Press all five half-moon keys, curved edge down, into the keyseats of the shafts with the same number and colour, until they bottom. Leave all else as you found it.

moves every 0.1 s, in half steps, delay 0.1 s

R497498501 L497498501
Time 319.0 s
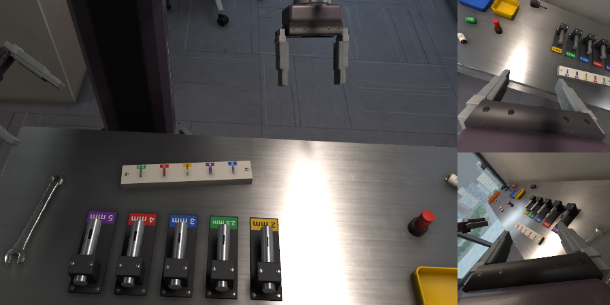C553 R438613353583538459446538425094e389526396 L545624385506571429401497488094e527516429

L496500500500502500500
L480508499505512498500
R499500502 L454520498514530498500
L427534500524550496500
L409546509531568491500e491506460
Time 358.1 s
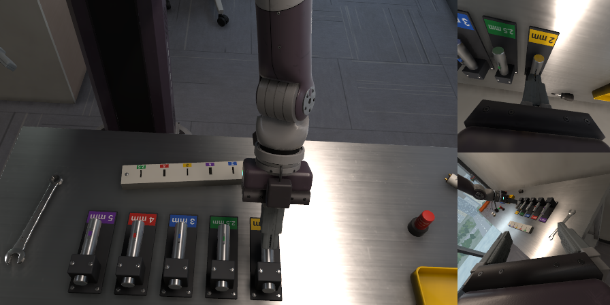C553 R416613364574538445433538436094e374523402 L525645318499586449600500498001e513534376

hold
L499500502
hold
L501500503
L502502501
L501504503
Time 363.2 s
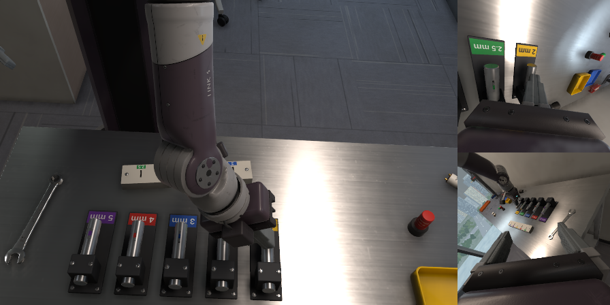C553 R415613365574538445433538436094e374523402 L526648321551586500586449497000e491545363

L487484503502500505500
L477476502501500507500
L460476505499500506500
L446480505498500508500
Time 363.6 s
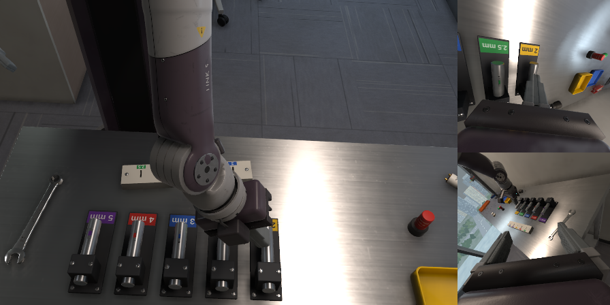C553 R416613364574538445433538436094e374523402 L521644321548588500588452497000e489540364

L443492503500500509500
L446500500503500508500
L458508504502500505500
L470510503500500504500
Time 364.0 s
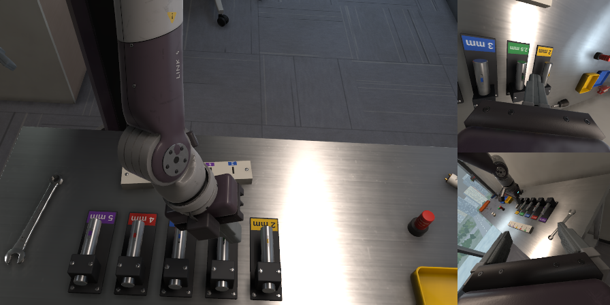C553 R416613364574538445433538436094e374523402 L510644321544590501590456497000e484538364

L483512503
L495514502
L501518503499500502500
L504520502
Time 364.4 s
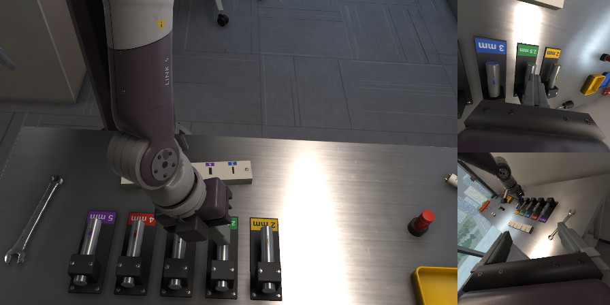C553 R415613364574538445433538436094e374523402 L508647321542591500591458497000e483540364

L504524502
L504528502
L504528502
hold
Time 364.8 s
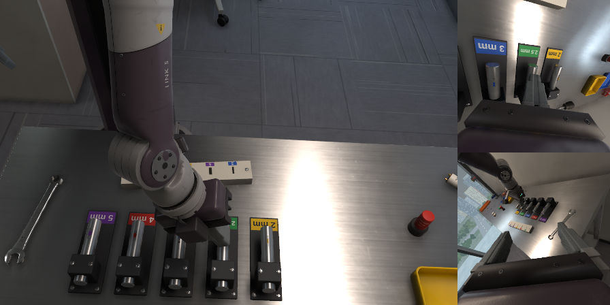C553 R415613365575538445433538436094e374523402 L508648321543590499590457497000e483542364

hold
L501510503
L498494504
L489484504502500505500
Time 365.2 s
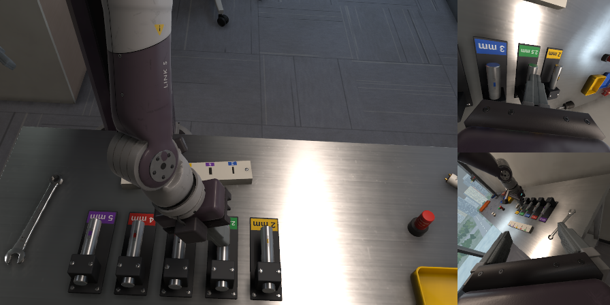C553 R416613364574538445433538436094e374523402 L508648321543590500590457497000e483541364

L477478502501500507500
L460478505500500509500
L449482504499500511500
L444490501501500512500
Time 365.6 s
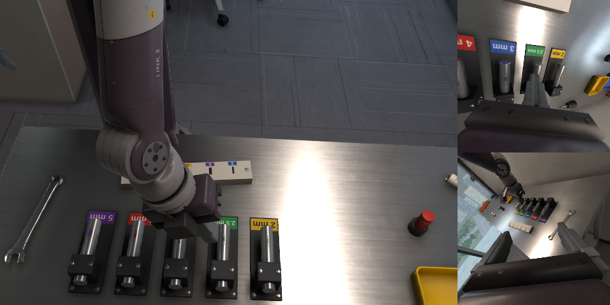C553 R416613364574538445433538436094e374523402 L501644322538593500593462497000e480537365

L448500501501500512500
L459506502500500509500
L471510504501500507500
L483512503500500504500
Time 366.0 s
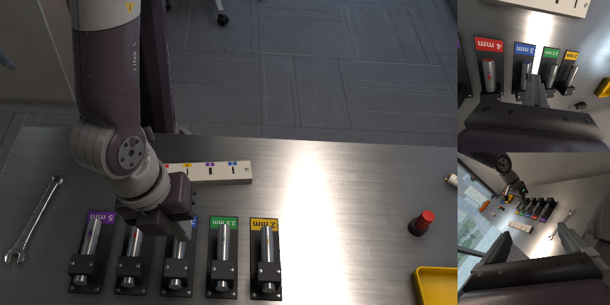C553 R416613364574538445433538436094e374523402 L491645322531595501595469496000e477536365

L495514502
L501518503
L502520501
L501524503
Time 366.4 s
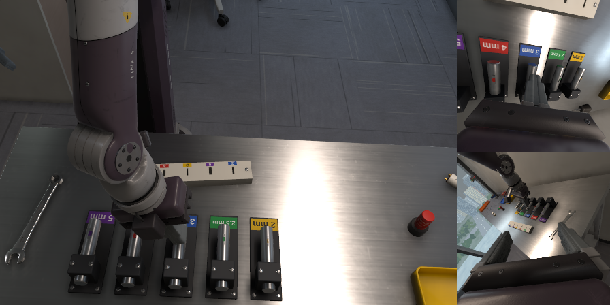C553 R415613364574538445433538436094e374523402 L491647322531595501595469497000e477539364

L501530503
L503528504
hold
hold
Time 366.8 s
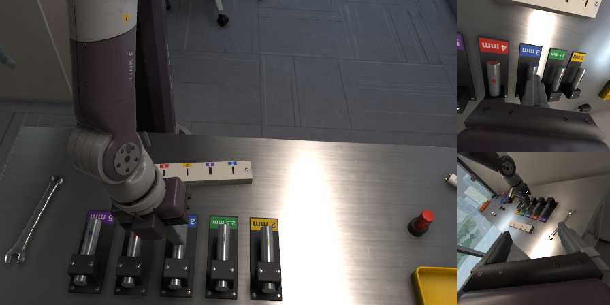C553 R415613365575538445433538436094e374523402 L491648322532595500595468497000e476540364

L501510503
L498496504
L494490504501500507500
L490486502500498513500
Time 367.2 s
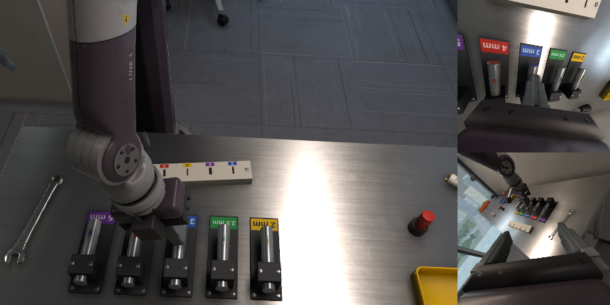C553 R416613364574538445433538436094e374523402 L490647322530595501595470496000e477538365

L486484502499500520500
L479486503499500524500
L471490504501500530500
L468492502502500532500
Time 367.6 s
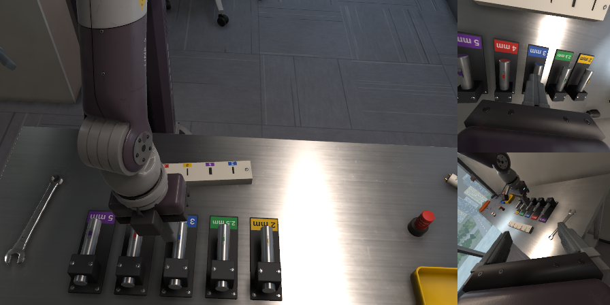C553 R416613364574538445433538436094e374523402 L486645322514599501599486497000e480534365

L465494503501500534500
L463496502500498536500
L463496502500498536500
L465498503501500534500
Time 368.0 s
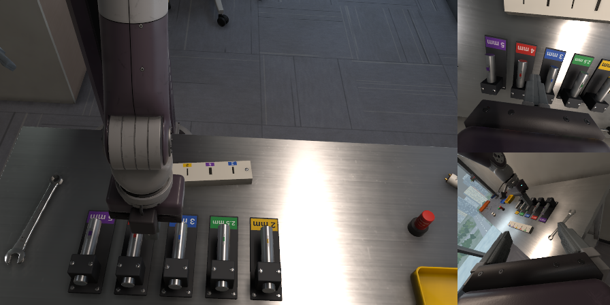C553 R416613364574538445433538436094e374523402 L479644322490600502600510498000e484533365

L470500503500500531500
L473502500500500527500
L481504502499500520500
L486504502499500515500
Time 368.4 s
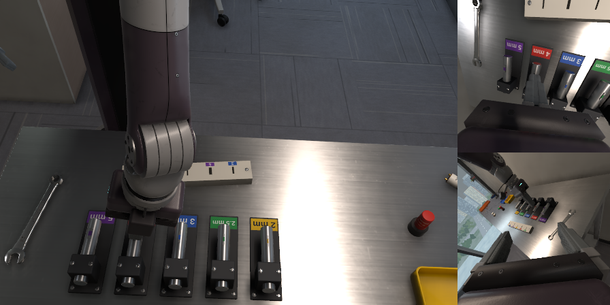C553 R416613364574538445433538436094e374523402 L473645322473596502596527498000e487536365

L492508503
L498512504
L501518503
L499520502
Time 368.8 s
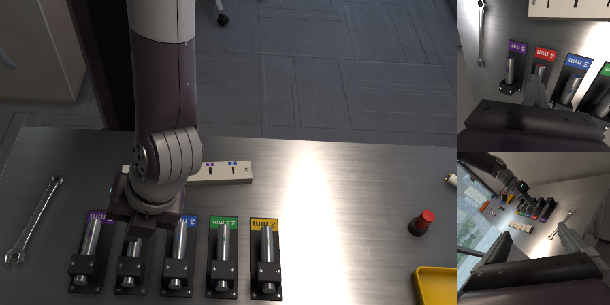C553 R416613364574538445433538436094e374523402 L472647322469595502595531498000e488538364

L499522502
L499528502
L500528500
hold
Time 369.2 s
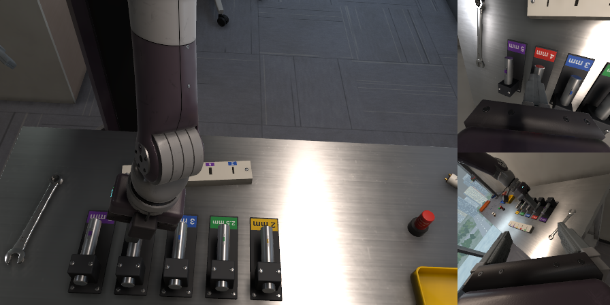C553 R415613365574538445433538436094e374523402 L472648322469595502595531498000e488540364

hold
L499510502
L496494503
L487484503502500501500
L474478503500500504500
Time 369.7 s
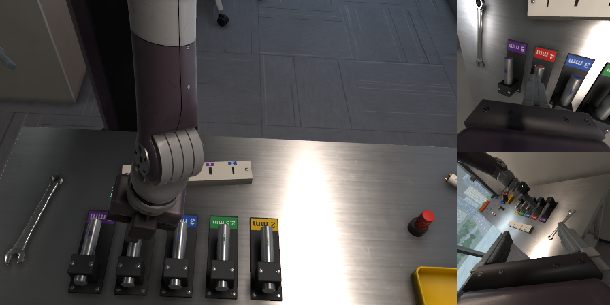C553 R416613364574538445433538436094e374523402 L471647322469595503595531498000e487538364

L460478505500500509500
L448482506501500512500
L445492504501500512500
L448500501499500511500
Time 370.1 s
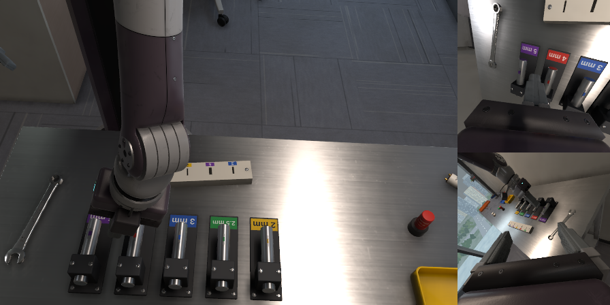C553 R415613364574538445433538436094e374523402 L463644323463593503593537498000e484536365

L457504501500500509500
L470506501499500506500
L483510503500500504500
L495514502
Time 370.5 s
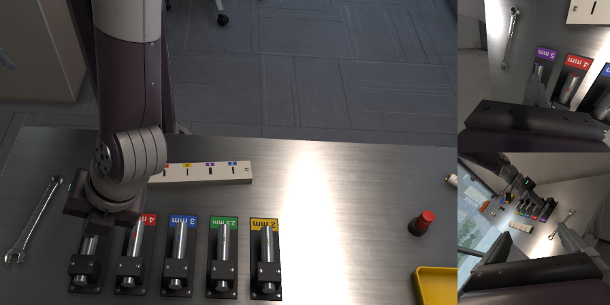C553 R416613364574538445433538436094e374523402 L455645323459591503591542498000e481539364

L499518502
L502520501
L501522503
L501528503
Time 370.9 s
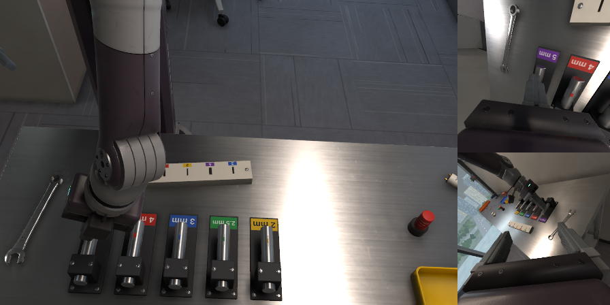C553 R415613364574538445433538436094e374523402 L454647323457590503590543498000e481541364

L501528503
hold
hold
L501508503
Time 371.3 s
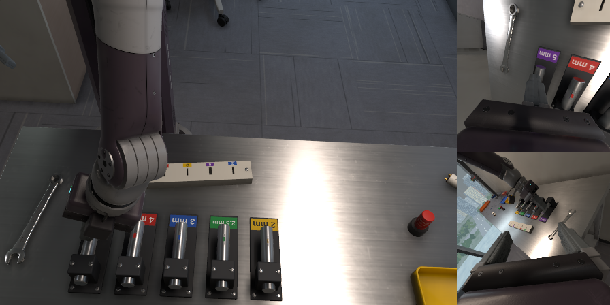C553 R415613365574538445433538436094e374523402 L454648323457590502590543498000e481542364

L501486503
L504464506
L509444509498500499540
L523430520498500499540
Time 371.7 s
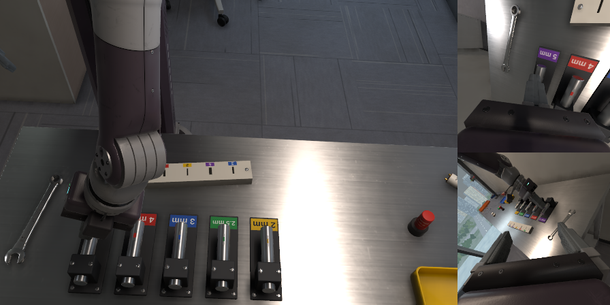C553 R416613363574538445433538436094e374523402 L455643323458590503591542499000e481535365

L537426529500500500540
L550434534502500501540
L555446534503500499540
L548460533503502499522
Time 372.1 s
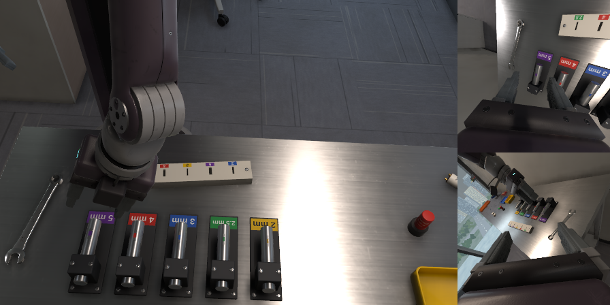C553 R415613364575538445433538436094e374523402 L463630328457590502590543499082e487522371

L538472528
L522486518
L510494507500500500500
L501498503
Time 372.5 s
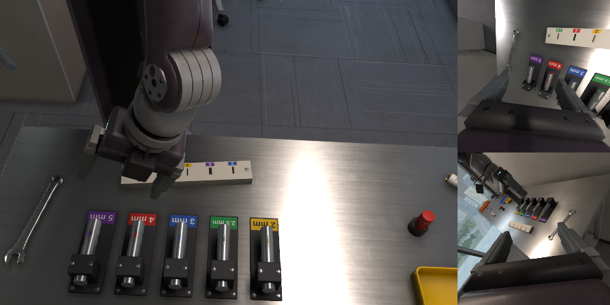C553 R416613364574538445433538436094e374523402 L470625333458591503591542498094e490519374

hold
hold
hold
hold
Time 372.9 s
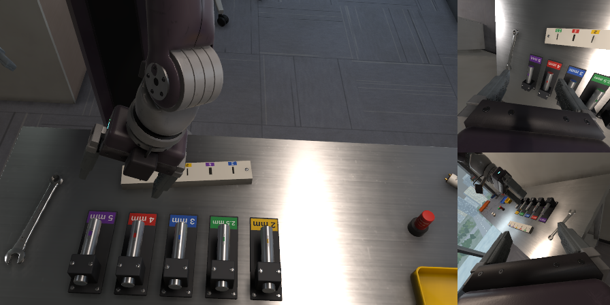C553 R416613364574538445433538436094e374523402 L470625333458591503591542498094e490518374

hold
hold
hold
hold
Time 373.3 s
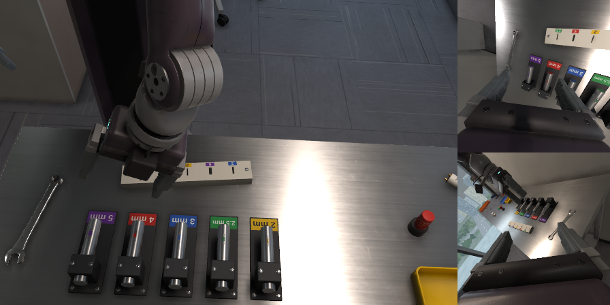C553 R416613364574538445433538436094e374523402 L470625333458591503591542498094e490518374

done
